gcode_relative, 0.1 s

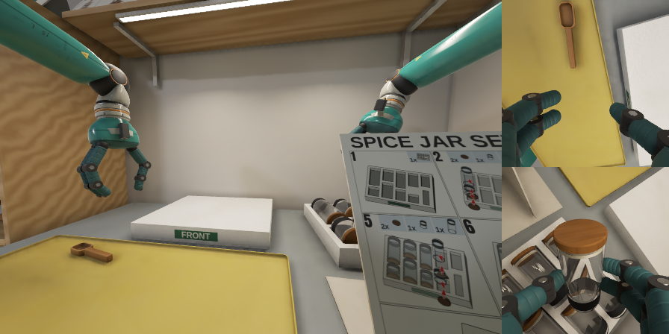R 575 -352 218, -2 50 -86, 76 57 32, 35, tips 0 -29 145, 12 24 147, -12 22 146. L 591 218 163, -9 -10 -99, 82 -57 -2, 51, tips 0 35 145, 12 -34 146, -12 -34 146. Base. Camera 188 -13 235, 99 -14 -8, -14 -99 0

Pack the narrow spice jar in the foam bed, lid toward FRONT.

T1 G91 G1 X5.4 Y-25.8 Z-8.4 A-3.2 B-3.1 C2.5 S20.0
T2 G91 G1 X5.1 Y19.7 Z-15.2 A-0.4 B0.5 C1.1 S51.7
